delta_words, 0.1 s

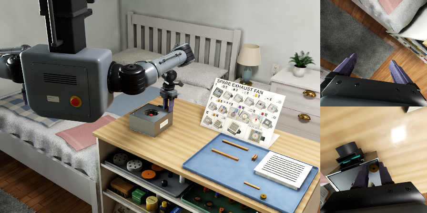R 63 890 1808, 0 100 0, 71 0 -70, 32. L -672 822 1709, 0 100 1, 98 0 -22, 94. Base. Camera 1004, 1 44 90, 100 -2 0

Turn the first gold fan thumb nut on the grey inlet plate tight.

R down 1 ccw 26 L down 1 B500500500
